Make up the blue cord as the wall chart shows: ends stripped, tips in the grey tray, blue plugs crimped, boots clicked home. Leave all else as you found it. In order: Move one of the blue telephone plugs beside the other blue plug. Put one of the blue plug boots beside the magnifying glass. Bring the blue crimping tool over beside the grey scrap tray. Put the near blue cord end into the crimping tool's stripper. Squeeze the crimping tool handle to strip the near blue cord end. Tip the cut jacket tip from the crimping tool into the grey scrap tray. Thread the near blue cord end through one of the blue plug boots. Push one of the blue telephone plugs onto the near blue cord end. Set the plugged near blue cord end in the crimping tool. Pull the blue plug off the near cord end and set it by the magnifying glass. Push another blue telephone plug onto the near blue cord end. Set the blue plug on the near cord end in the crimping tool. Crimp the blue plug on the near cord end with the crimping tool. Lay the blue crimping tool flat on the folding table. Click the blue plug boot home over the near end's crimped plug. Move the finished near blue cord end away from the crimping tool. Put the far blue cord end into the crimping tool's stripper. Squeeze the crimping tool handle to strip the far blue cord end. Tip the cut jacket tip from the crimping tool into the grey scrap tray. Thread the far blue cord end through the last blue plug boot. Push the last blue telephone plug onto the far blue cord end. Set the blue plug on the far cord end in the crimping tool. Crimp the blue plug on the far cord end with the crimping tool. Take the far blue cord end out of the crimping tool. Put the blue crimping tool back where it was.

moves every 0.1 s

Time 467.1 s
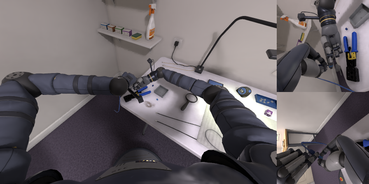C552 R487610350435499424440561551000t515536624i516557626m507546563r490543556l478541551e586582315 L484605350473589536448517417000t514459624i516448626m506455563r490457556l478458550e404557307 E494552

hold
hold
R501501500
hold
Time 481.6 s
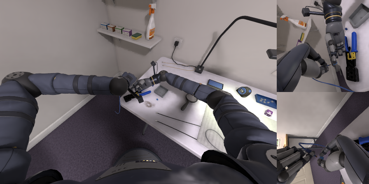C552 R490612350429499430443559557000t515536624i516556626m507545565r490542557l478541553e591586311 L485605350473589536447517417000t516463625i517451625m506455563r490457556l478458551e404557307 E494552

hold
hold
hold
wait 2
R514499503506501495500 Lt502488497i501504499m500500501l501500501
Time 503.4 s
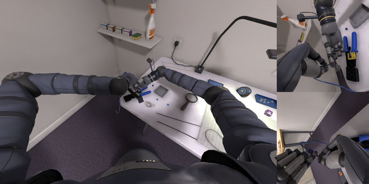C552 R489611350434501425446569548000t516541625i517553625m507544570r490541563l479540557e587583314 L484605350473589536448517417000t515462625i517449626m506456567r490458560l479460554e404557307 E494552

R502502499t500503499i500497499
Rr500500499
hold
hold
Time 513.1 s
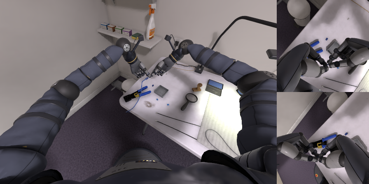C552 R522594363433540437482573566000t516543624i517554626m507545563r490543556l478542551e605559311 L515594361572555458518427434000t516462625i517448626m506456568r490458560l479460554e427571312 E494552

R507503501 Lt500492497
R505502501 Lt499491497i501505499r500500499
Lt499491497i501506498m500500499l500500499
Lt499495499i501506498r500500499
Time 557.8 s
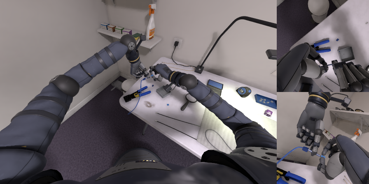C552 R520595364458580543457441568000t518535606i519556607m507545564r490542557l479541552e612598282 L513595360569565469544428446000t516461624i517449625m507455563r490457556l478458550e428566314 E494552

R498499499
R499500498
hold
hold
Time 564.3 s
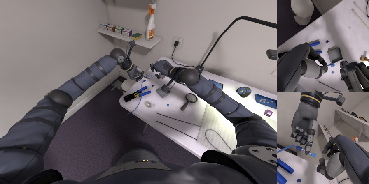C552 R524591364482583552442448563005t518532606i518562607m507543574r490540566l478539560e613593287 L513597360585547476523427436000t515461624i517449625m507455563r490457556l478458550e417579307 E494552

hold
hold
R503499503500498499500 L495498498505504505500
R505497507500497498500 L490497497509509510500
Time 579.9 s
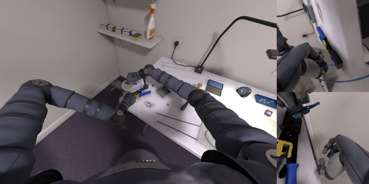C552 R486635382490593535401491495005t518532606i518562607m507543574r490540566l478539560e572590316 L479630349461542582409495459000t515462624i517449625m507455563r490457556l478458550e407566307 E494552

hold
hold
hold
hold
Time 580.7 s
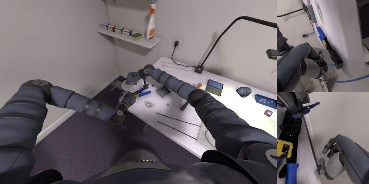C552 R486635382490593535401491495005t518532606i518562607m507543574r490540566l478539560e572590316 L479630349461542582409495459000t515462624i517449625m507455563r490457556l478458550e407566307 E494552

hold
hold
hold
hold
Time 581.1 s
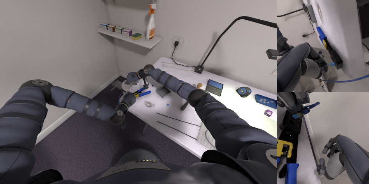C552 R486635382490593535401491495005t518532606i518562607m507543574r490540566l478539560e572590316 L479630349461542582409495459000t515462624i517449625m507455563r490457556l478458550e407566307 E494552

L501500500499500501500
L501501501497500501500
hold
L500501500
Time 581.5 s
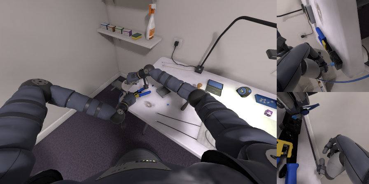C552 R486635382490593535401491495005t518532606i518562607m507543574r490540566l478539560e572590316 L480631349461544581409493459000t515462624i517449625m507455563r490457556l478458550e407565307 E494552

hold
hold
hold
hold
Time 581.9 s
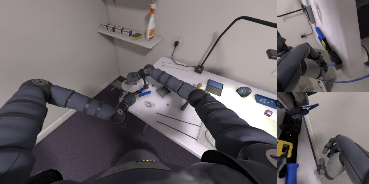C552 R486635382490593535401491495005t518532606i518562607m507543574r490540566l478539560e572590316 L480631349460544581409493459000t515462624i517449625m507455563r490457556l478458550e408566307 E494552

hold
hold
hold
hold
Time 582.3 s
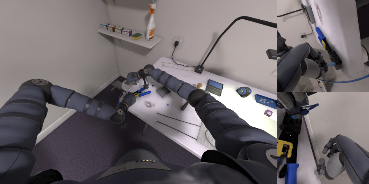C552 R486635382490593535401491495005t518532606i518562607m507543574r490540566l478539560e572590316 L480631349461544581409493459000t515462624i517449625m507455563r490457556l478458550e408566307 E494552

hold
hold
L500500500500499500500
L500501500
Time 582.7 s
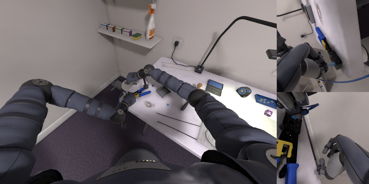C552 R486635382490593535401491495005t518532606i518562607m507543574r490540566l478539560e572590316 L480631349460544580409493458000t515462624i517449625m507455563r490457556l478458550e408566307 E494552

L501501500
L501501500501500500500
L499501499502500498500
L498501498503500495500
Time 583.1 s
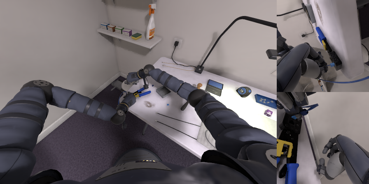C552 R486635382490593535401491495005t518532606i518562607m507543574r490540566l478539560e572590316 L479631349461543581409496458000t515461624i517449625m507455563r490457556l478458550e408567307 E494552

L497502498503500494500
L498502499503500494500
L499502499
hold
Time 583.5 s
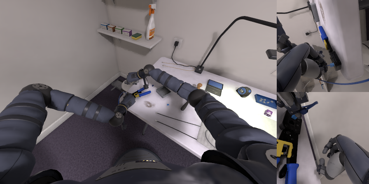C552 R486634382490593535401491495005t518532606i518562607m507543574r490540566l478539560e572590316 L479631348464543583409504458000t514461624i517449625m507455563r490457556l478458550e405570305 E494552

hold
L499500500
L499498501
L499498501
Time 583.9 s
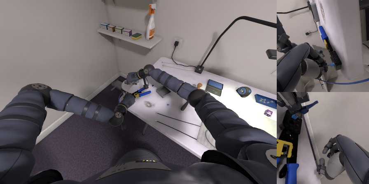C552 R486635382490593535401491495005t518532606i518562607m507543574r490540566l478539560e572590316 L479631348463543583409503458000t515461624i517449625m507455563r490457556l478458550e405569305 E494552

hold
hold
L501498499501501500500
L502497499
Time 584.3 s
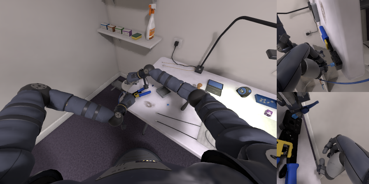C552 R486634382490593535401491495005t518532606i518562607m507543574r490540566l478539560e572590316 L479630348464542583409504459000t515461624i517449625m507455563r490457556l478458550e405569305 E494552

hold
L501500500
hold
hold
hold
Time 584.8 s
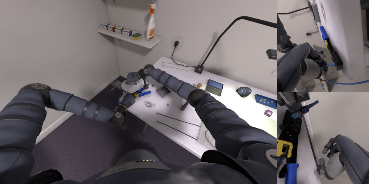C552 R486635382490593535401491495005t518532606i518562607m507543574r490540566l478539560e572590316 L479630348464542583409504459000t515461624i517449625m507455563r490457556l478458550e405569305 E494552

L500501500
L500502500
L500502500500501500500
hold
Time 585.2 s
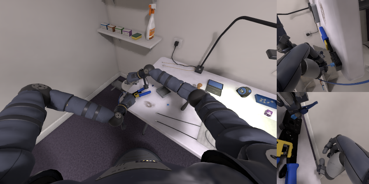C552 R486635382490593535401491495005t518532606i518562607m507543574r490540566l478539560e572590316 L479631348465542584409504460000t515461624i517449625m507455563r490457556l478458550e405569305 E494552

L500501500
L500502500
hold
hold
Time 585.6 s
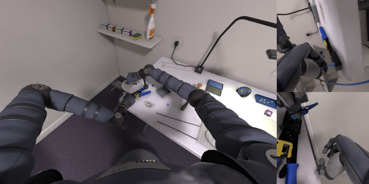C552 R486634382490593535401491495005t518532606i518562607m507543574r490540566l478539560e572590316 L479631348465542584409504460000t514461624i517449625m507455563r490457556l478458550e405570305 E494552

L500499499
L500497499
L499497500
L499498501
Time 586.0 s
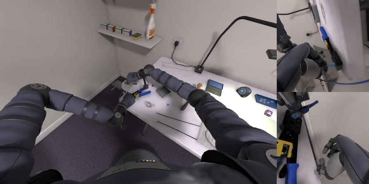C552 R486635382490593535401491495005t518532606i518562607m507543574r490540566l478539560e572590316 L479630348465542584409504460000t515461624i517449625m507455563r490457556l478458550e404569305 E494552

L500500501
L500502500
hold
L500502500
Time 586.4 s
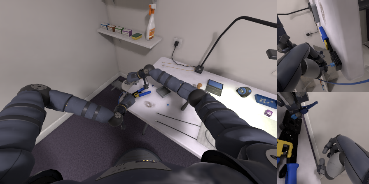C552 R486635382490593535401491495005t518532606i518562607m507543574r490540566l478539560e572590316 L479631348465542584409504460000t515461624i517449625m507455563r490457556l478458550e404569305 E494552

hold
L500501500
hold
hold
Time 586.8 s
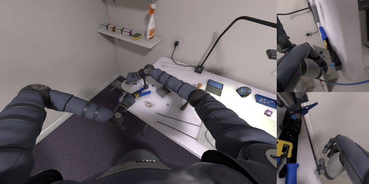C552 R486634382490593535401491495005t518532606i518562607m507543574r490540566l478539560e572590316 L479631348465542584409504460000t514461624i517449625m507455563r490457556l478458550e405570305 E494552

L500502500
hold
L500503500
hold
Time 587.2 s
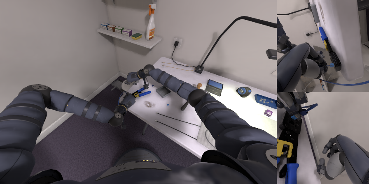C552 R486634382490593535401491495005t518532606i518562607m507543574r490540566l478539560e572590316 L479632349465542584409504460000t514461623i517449626m507455563r490457556l478458550e405570305 E494552

L499503499
Lt504491497
hold
hold
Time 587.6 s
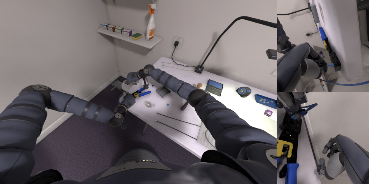C552 R486634382490593535401491495005t518532606i518562607m507543574r490540566l478539560e572590316 L479632348465542584409504460000t513461623i517449626m507455563r490457556l478458550e405570305 E494552

L498501499
hold
L497501499
hold
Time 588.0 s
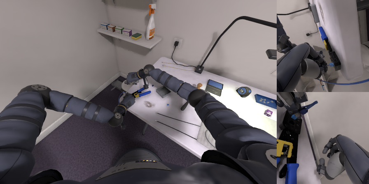C552 R486634382490593535401491495005t518532606i518562607m507543574r490540566l478539560e572590316 L479632348465542584409504460000t514461623i517449626m507455563r490457556l478458550e404570304 E494552

hold
hold
Lt505491497
L500502500499499502500e505496504
L501501501497499505500
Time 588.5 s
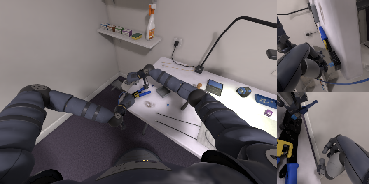C552 R486634382490593535401491495005t518532606i518562607m507543574r490540566l478539560e572590316 L479632348464542583409503459000t514461624i517449626m507455563r490457556l478458550e405569305 E494552

L503501502496500506500
L502500502
hold
L500499500
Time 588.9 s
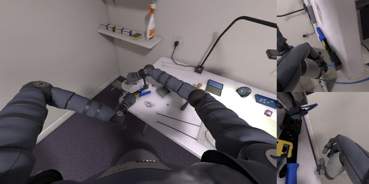C552 R486635382490593535401491495005t518532606i518562607m507543574r490540566l478539560e572590316 L480632349462543582409497459000t515461624i517449625m507455563r490457556l478458550e407567306 E494552

hold
hold
hold
L501500501
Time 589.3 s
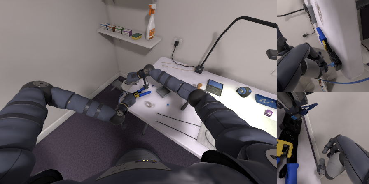C552 R486635382490593535401491495005t518532606i518562607m507543574r490540566l478539560e572590316 L480631349462543582409497459000t515461624i517449625m507455563r490457556l478458550e407567306 E494552

L501500500501500498500
L500501499502500497500
L499501499502500496500
L498501499502500496500
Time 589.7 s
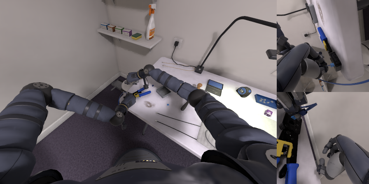C552 R486635382490593535401491495005t518532606i518562607m507543574r490540566l478539560e572590316 L480632349464543583409501459000t516462624i517449625m507455563r490457556l478458550e406569306 E494552

L498502499503500496500
L498502499503500496500
hold
hold
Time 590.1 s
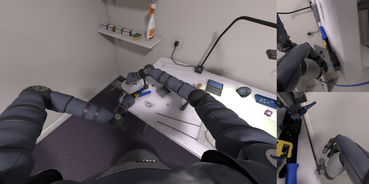C552 R486635382490593535401491495005t518532606i518562607m507543574r490540566l478539560e572590316 L479632348466542584409507459000t516462624i517449625m507455563r490457556l478458550e404571304 E494552

hold
hold
hold
L500501500
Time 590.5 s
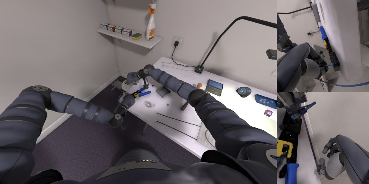C552 R486635382490593535401491495005t518532606i518562607m507543574r490540566l478539560e572590316 L479632348466542584409507459000t516462624i517449625m507455563r490457556l478458550e404571304 E494552

L500502500
L500503500
L500502500
L500502500
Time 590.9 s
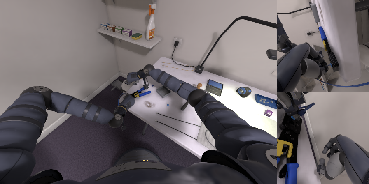C552 R486635382490593535401491495005t518532606i518562607m507543574r490540566l478539560e572590316 L479633348466542584409507459000t516462624i517449625m507455563r490457556l478458550e405572304 E494552

Lt502490497
hold
L500501500
hold
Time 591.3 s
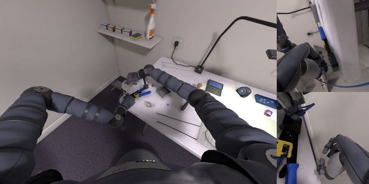C552 R486635382490593535401491495005t518532606i518562607m507543574r490540566l478539560e572590316 L479634348466542584409507459000t515462624i517449625m507455563r490457556l478458550e405572304 E494552

hold
R503491499497507500500
R506483499495513501500
R510482498494516501500
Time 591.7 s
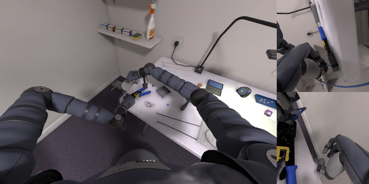C552 R488630381493595532401490508005t518532606i518562607m507543574r490540566l478539560e574589316 L479634348466542584409507459000t515462624i517449625m507455563r490457556l478458550e405572304 E494552

R514486496494516501500
R517490495494516502500
R519494494493516502500e519497495
R520496494493516501500
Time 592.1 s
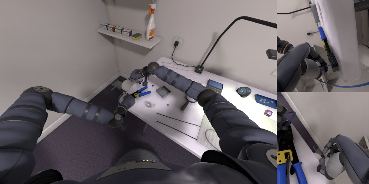C552 R495626379498597523406490533005t518532606i518562607m507543574r490540566l478539560e582587314 L479634348466542584409507459000t515462624i517449625m507455563r490457556l478458550e405572304 E494552

R520497494494516501500
R520499494494516501500
R520500494493516501500
R520501495493516501500
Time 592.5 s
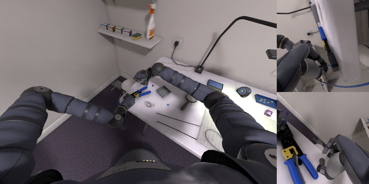C552 R504626376501599514417493555005t518532606i518562607m507543574r490540566l478539560e588588311 L479633348466542584409507459000t515462624i517449625m507455563r490457556l478458550e405572304 E494552

R520501495494515501500
R520502494494515501500
R521502494494516501500
R520503494494516502500
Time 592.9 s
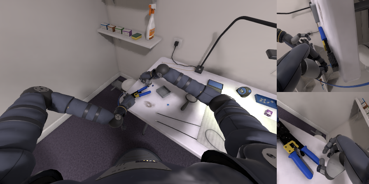C552 R513627373501600505433497574005t518532606i518562607m507543574r490540566l478539560e594589308 L479633348466542584409507459000t515462624i517449625m507455563r490457556l478458550e405572304 E494552

R519504494494515501500
R511502497496509500500
hold
R500500500
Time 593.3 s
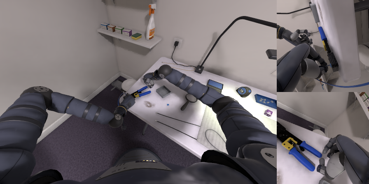C552 R517627372500600500441500581005t518532606i518562607m507543574r490540566l478539560e596589305 L479633348466542584409507459000t515462624i517449625m507455563r490457556l478458550e405572304 E494552

hold
Ri500500501
Rt500497504i499504505m499500504r500499501
Rt500485514i497518515m499502519r500497512l501498505
Rt501469517i499532516m498522541r498508537l501500525
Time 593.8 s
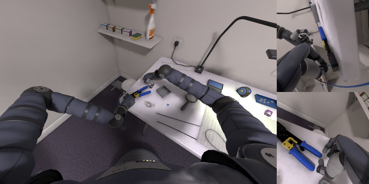C552 R517627372500600500441500581014t518527613i516569616m506543582r490538570l479538561e596589305 L479633348466542584409507459000t515462624i517449625m507455563r490457556l478458550e405572304 E494552

Rt498465512i502535509m497555544r496542553l497524545
Rt499474503i504520502m498552528r495568538l492559537
Rt497487499i505510499m500534507r498555514l493561514
Rt498494498m501517499r502526499
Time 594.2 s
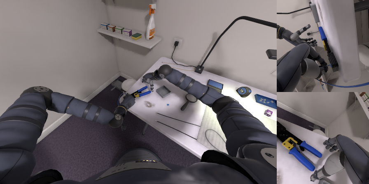C552 R517627372500600500441500581094t516491624i520604625m503598626r485599623l472591608e596589305 L479633348466542584409507459000t515462624i517449625m507455563r490457556l478458550e405572304 E494552

Rt499497499m501509499r502508499l500513494
Rl500505497
Rm500501500 Lt504490497
hold
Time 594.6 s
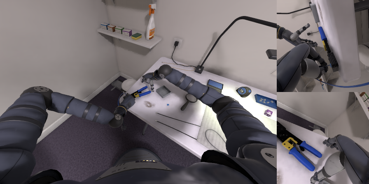C552 R517627372500600500441500581096t515488623i521605625m504606625r487607622l472602603e596589305 L479633348466542584409507459000t515462624i517449625m507455563r490457556l478458550e405572304 E494552

Rt500503501i500499500m500499500r500499500l499500500
R500505500t500510502i500490501m500491500r500490500l500495503
R500512499t500504501i500497501m500499500r500493500l500498501
R499516498t500519503i500491501m500494500r500492499l500497501
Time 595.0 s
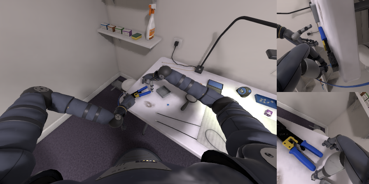C552 R517630371500600500441500581089t515495625i521598626m504601625r487600622l472598605e596590305 L479633348466542584409507459000t515462624i517449625m507455563r490457556l478458550e405572304 E494552

R500517499t500504500i500498499m500495500r500497499l500498501
R500516500i500499499m500495500r500497500l500501500
R500514500t500496498i500501499m500496500l500498501
R500510501t500512501i500494501m500495500l500498501
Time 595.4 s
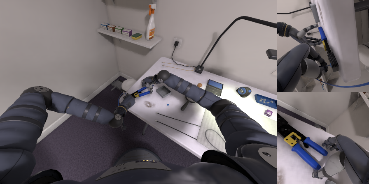C552 R517636371500600500441500581081t515500625i521595626m504596625r487596622l472597606e596593303 L479633348466542584409507459000t515462624i517449625m507455563r490457556l478458550e405572304 E494552

R500507500t500499500i500501500m500499500r500499500
R500504500t500497499i500501499m499500500
R500502500i500502499m500501500
hold
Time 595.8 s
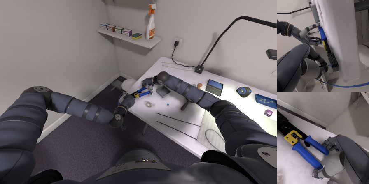C552 R517639371500600500441500581078t515500624i521594625m504594625r488595622l472596607e595594303 L479633348466542584409507459000t515462624i517449625m507455563r490457556l478458550e405572304 E494552

hold
Rt500502500i500499500m500499500l500499500
Rt500506500i500495500m500495500r500495500l500496502 L499501500
R499500501i500495500l500498501
Rt500502500i500499500m500499500r500495500l500497501
